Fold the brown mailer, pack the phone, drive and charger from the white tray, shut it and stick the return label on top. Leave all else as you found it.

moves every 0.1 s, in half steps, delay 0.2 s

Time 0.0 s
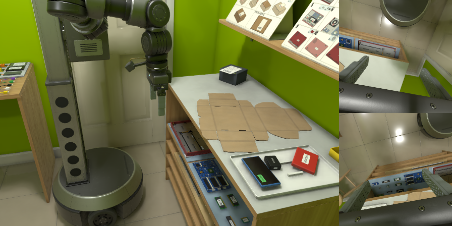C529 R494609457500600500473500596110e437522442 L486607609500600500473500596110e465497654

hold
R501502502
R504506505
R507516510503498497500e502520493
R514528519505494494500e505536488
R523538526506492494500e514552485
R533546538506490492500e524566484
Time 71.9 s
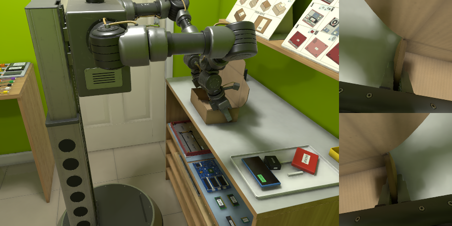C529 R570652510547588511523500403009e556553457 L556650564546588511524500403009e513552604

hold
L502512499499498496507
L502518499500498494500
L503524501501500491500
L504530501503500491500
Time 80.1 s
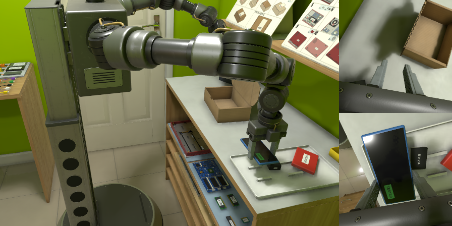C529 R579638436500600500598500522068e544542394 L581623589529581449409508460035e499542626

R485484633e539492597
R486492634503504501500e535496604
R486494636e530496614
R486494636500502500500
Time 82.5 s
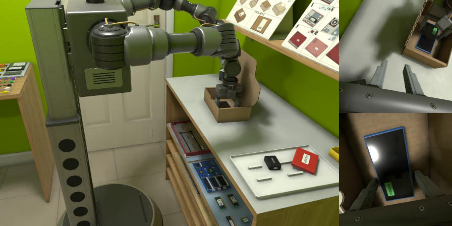C529 R571655533500600500599500517081e547559483 L581623589529581449409508460035e498542626

R496446499
R491396492
R492384463
R495414424
R504452386
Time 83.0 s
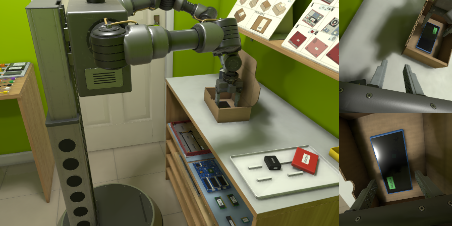C529 R570643533500600500599500517081e550548477 L581623589529581449409508460035e498542626

R511480360
R512496350e525480352
R513498349500502500500
R524500354502508499500
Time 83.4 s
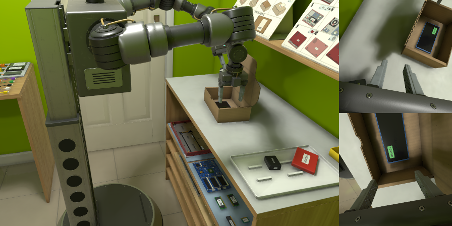C529 R571634506500600501599499517081e556542451 L581623589529581449409508460035e498542626

R540502362506518500505
R565508373512530498500
R582510382516538497500
R591512388516544497500
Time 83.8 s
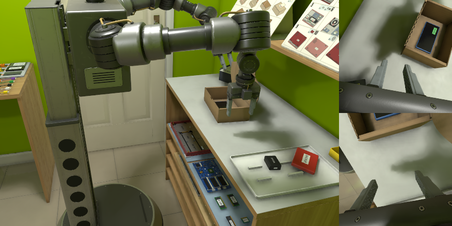C529 R577634481501600504600498509085e555542423 L581623589529581449409508460035e498542626

R594512391518546497506
R594512391518546497500
R595512388518544497500
R598512390518544497500
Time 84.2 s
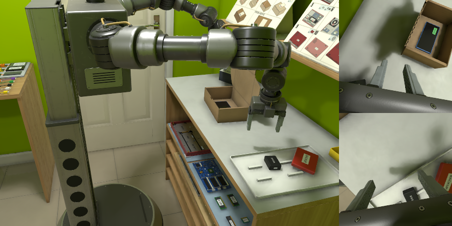C529 R595637458506599515598497478092e550547405 L581623589529581449409508460035e498542626

R591512396516542497500
R559506433510528497500
R524502476503512497503
R503498501
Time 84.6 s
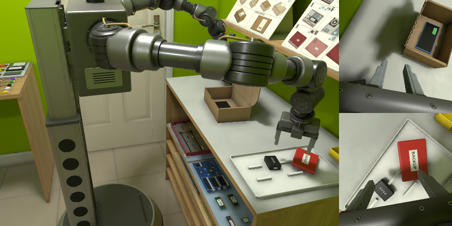C529 R613639436513596523587500450092e549552400 L581623589529581449409508460035e498542626

hold
hold
hold
hold
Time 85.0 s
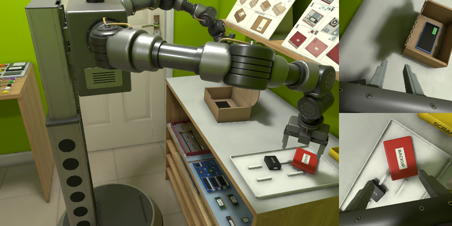C529 R614639435515596524586500448095e548552400 L581623589529581449409508460035e498542626

hold
hold
hold
R518522511
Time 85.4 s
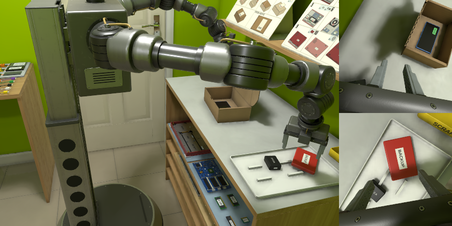C529 R614639435515596524586500448095e548552400 L581623589529581449409508460035e498542626

R536544522
R548558531
R547556529
R532550521500502500500
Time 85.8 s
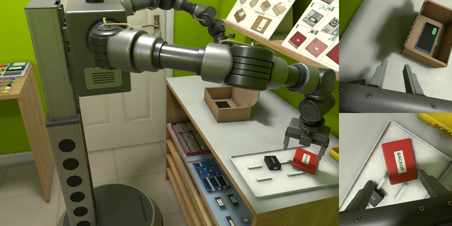C529 R620646439514596524586500448095e552558410 L581623589529581449409508460035e498542626

R514540510
R503522503
hold
hold
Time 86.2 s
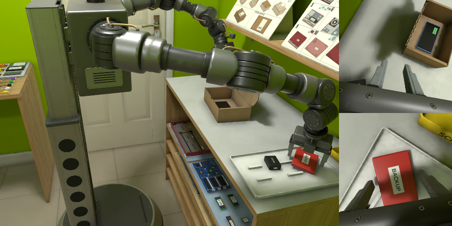C529 R624654442514596524585500448095e555565420 L581623589529581449409508460035e498542626

R500500500500500500460
R500500500500500500460
R500500500500500500460
hold
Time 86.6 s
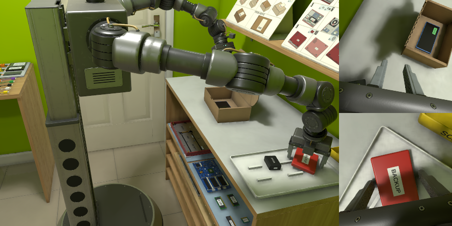C529 R625654442514596524585500448095e555565420 L581623589529581449409508460035e498542626

R500500500500500500460
R500500500500500500490
R497496499500500500490
R492480496500500500490
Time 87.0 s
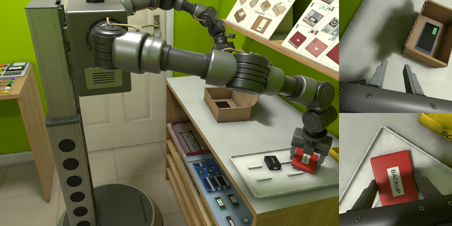C529 R625654442515596524585500448076e555565420 L581623589529581449409508460035e498542626

R484460490
R472444484
R462442480
R473458487
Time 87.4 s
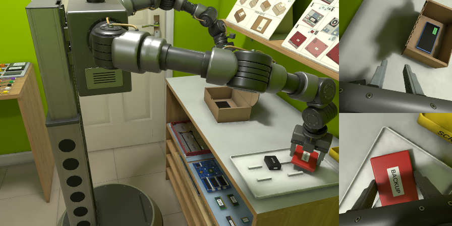C529 R621647440515596523585500448076e553560412 L581623589529581449409508460035e498542626

hold
hold
R503500501
hold
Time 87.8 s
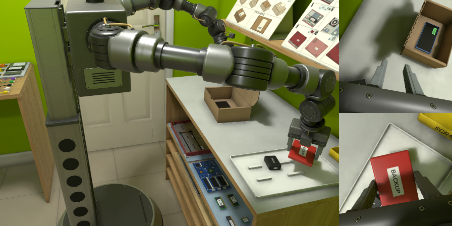C529 R618643439515596524585500448076e551556406 L581623589529581449409508460035e498542626

R479486519500492500504
R445468559500478500500e490466476 Le502500499
R417456591499468498500
R403456604500462500500
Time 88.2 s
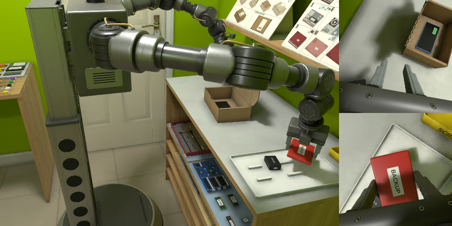C529 R612640446513596525590500456076e550553404 L581623589529581449409508460035e498542626

R399466607501462502500
R401480606501462502500
R400490609501460502500
R402494608501460502500
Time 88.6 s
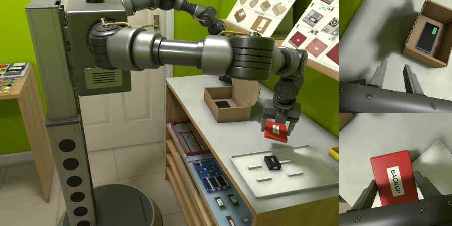C529 R595634464507596527597499477076e550548403 L581623589529581449409508460035e498542626

R406494613501464502500e520494557
R419496622500468500500e524492576
R440496630500476500500e525492599
R461498638500484500500
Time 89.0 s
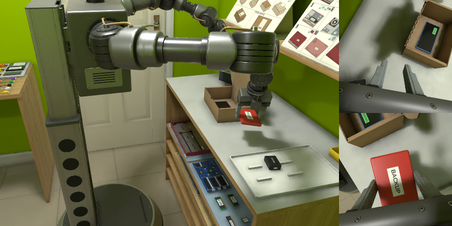C529 R577633487500596528600500502076e554547414 L581623589529581449409508460035e498542626

R475498642501490502500
R480498644502492499500
R482498642502494499500
R482498644502494499500
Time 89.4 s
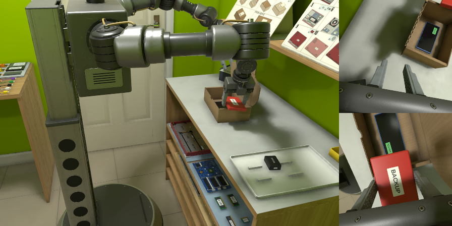C529 R571633515497596527599500511076e557547440 L581623589529581449409508460035e498542626

R484506635500494500500
R487522626499494498500
R493546592
R502574546502498499500
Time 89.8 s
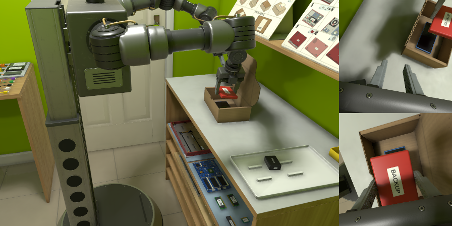C529 R568635543495596527599500516076e553550467 L581623589529581449409508460035e498542626

R507586508
R509572495
R505546494499500498513
R499520498499500498500
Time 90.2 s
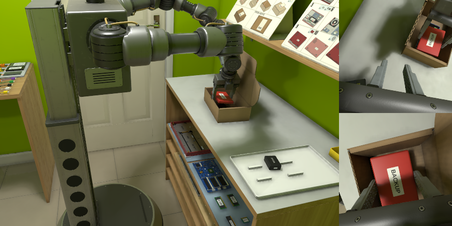C529 R569651549495596528599500517076e550560476 L581623589529581449409508460035e498542626

hold
hold
hold
hold
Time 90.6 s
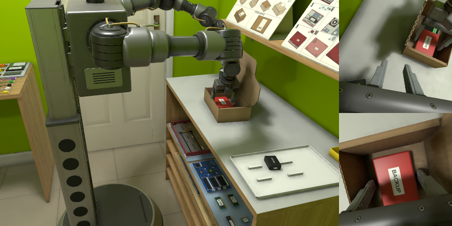C529 R568652549496596527599500517089e550562476 L581623589529581449409508460035e498542626

hold
hold
R496446499
R491400490
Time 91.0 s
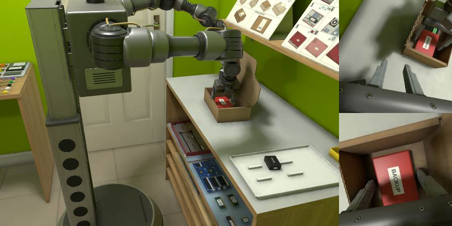C529 R568652549496596527599500517089e550562476 L581623589529581449409508460035e498542626

R495396451
R499436404
R509470369
R513490355
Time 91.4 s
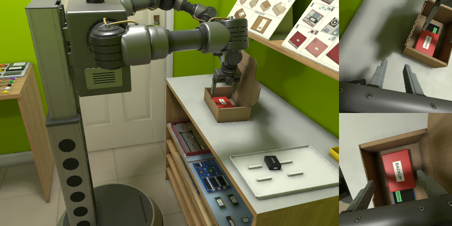C529 R567635540496596527599499517089e554550464 L581623589529581449409508460035e498542626

R515498355e513486360
R513498353e502486359
R511498356e492490366
R515500355498500501494e483492378
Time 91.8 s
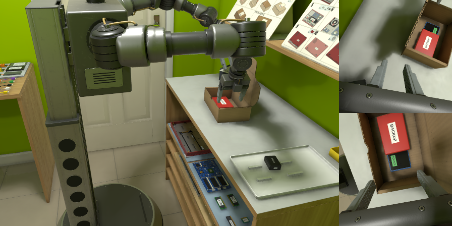C529 R570634511496596528599499517089e557547436 L581623589529581449409508460035e499542626

R528500355494502500500
R537504358489504499500
R547506362483506499494
R556508363479508498500
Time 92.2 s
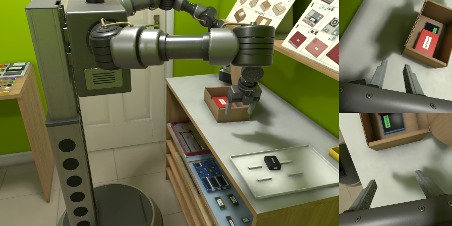C529 R576634479497597523599499515078e553545413 L581623589529581449409508460035e498542626

R560510364479508498494
R562510363477508499500
R560510364476508497494
R559508373478508496500e495490491
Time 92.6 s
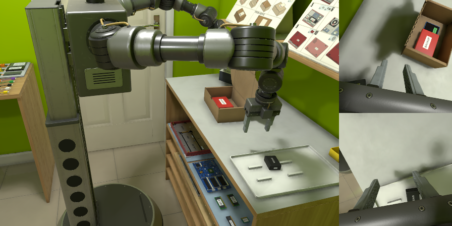C529 R586636455498599511599500510071e550544404 L581623589529581449409508460035e498542626

R537506417487506498494
R516502466493502498500
R503500497
hold
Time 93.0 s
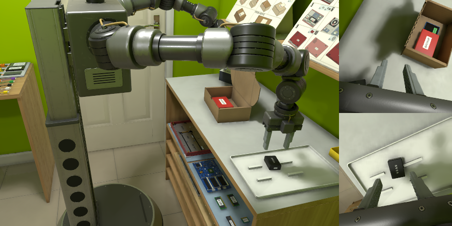C529 R594637437500600501600500506059e549543403 L581623589529581449409508460035e498542626

hold
hold
R500538500500502500500
R500574500
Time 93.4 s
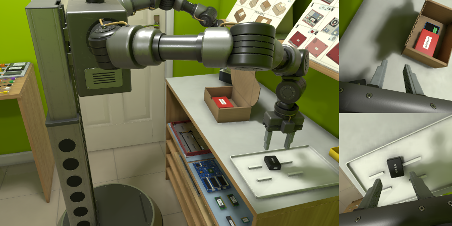C529 R594637437500600500600500506059e549542403 L581623589529581449409508460035e498542626

R500584500500502500500
R504564499
R502534499
R498512501
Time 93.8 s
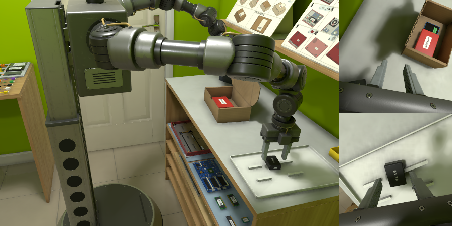C529 R594651437500600500600500505059e551551405 L581623589529581449409508460035e498542626

hold
R498498501500500500460
R500498500500500500460
R502500499500500500460
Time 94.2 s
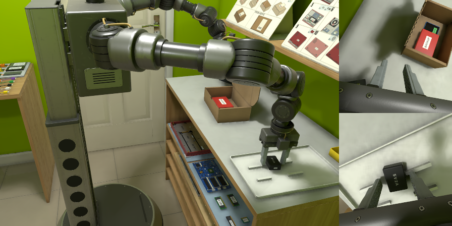C529 R594653437500600500600500505055e551552405 L581623589529581449409508460035e498542626

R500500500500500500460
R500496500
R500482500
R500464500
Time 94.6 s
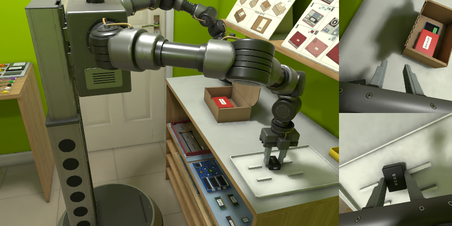C529 R594652437500600500600500505039e551552405 L581623589529581449409508460035e498542626

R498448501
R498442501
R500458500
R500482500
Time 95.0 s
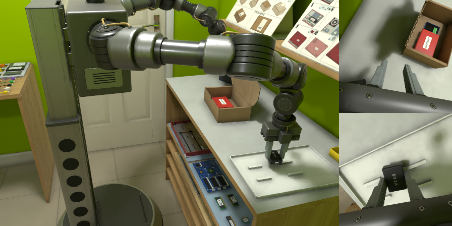C529 R594643437501600501600499505039e550547404 L581623589529581449409508460035e498542626

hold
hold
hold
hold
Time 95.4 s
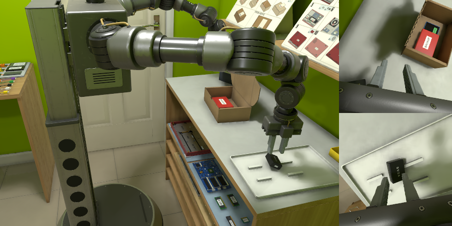C529 R594641437500600501600500505015e550545404 L581623589529581449409508460035e498542626

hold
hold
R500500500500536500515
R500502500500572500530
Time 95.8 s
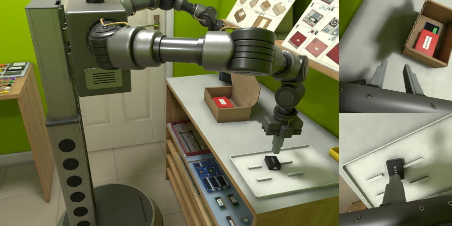C529 R594641437500600500600500505000e550545404 L581623589529581449409508460035e498542626

R500502500500592500500
R500502500500592500530
R501502502500592500500
R500502500501592502516
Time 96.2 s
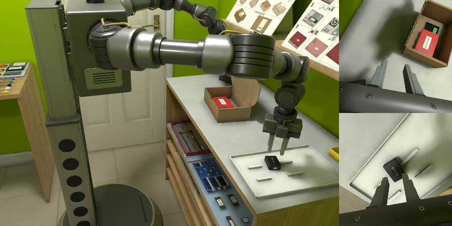C529 R594641437501600500588500452044e550549403 L581623589529581449409508460035e498542626

R500502500501592502500
R500502500500594500515e501496502
R500502500500594500500
R503500501500586500500
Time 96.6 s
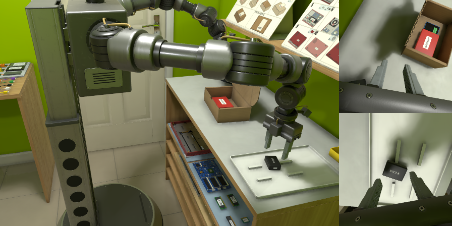C529 R594642437500600500541500409073e550551402 L581623589529581449409508460035e498542626

R500502500500558500500
hold
hold
hold
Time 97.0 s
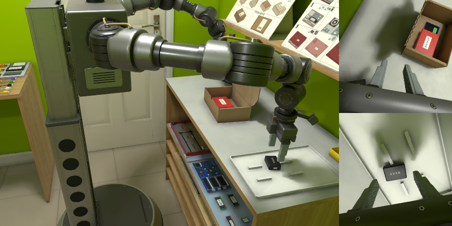C529 R595642437500600500501500400074e550552402 L581623589529581449409508460035e498542626

R498530501
R498558501500500500500
R497566499
R500548500
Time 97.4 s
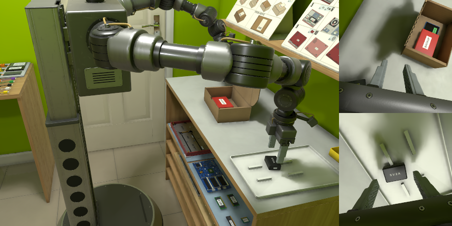C529 R594648437500600500501500400074e550555403 L581623589529581449409508460035e498542626

R500524500500500500500
hold
R498500501
R498500501500500500460
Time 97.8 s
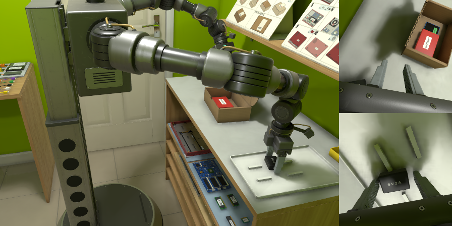C529 R595654437500600500501500400074e550559404 L581623589529581449409508460035e498542626

R500500500500500500460
R500500500500500500460
R500500500500500500460
R500496500500500500490
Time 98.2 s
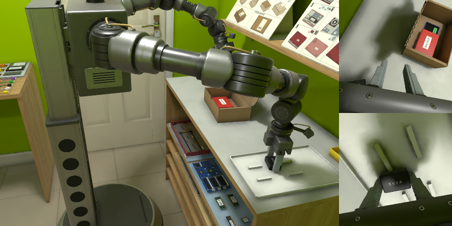C529 R594654437500600500501500400055e550559404 L581623589529581449409508460035e498542626

R500482500500500500490
R500464500500500500490
R500446500
R498440501
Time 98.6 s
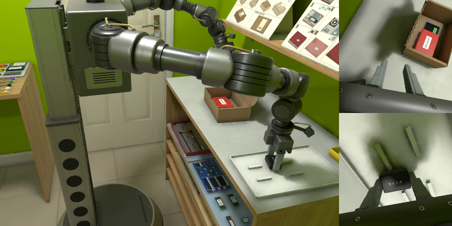C529 R595651437500600500501500400055e550557404 L581623589529581449409508460035e498542626

R498458501
hold
hold
hold
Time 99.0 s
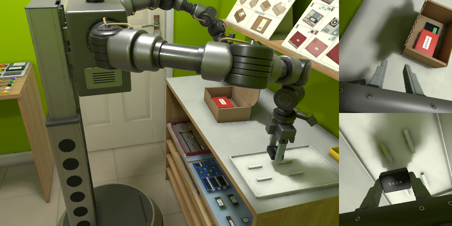C529 R594643437500600500501500400055e550553402 L581623589529581449409508460035e498542626

hold
hold
R482478543500462500504e507462523
R464458587500424500500e512444538
R454452613500404500500e515442554
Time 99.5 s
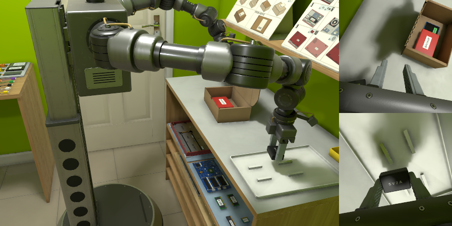C529 R594643438500600500502500400055e550551403 L581623589529581449409508460035e498542626

R450462614500402500500e516464558
R451476612500402500500e517474566
R452488609500402500500e516476579
R452496614501402502500e515482588
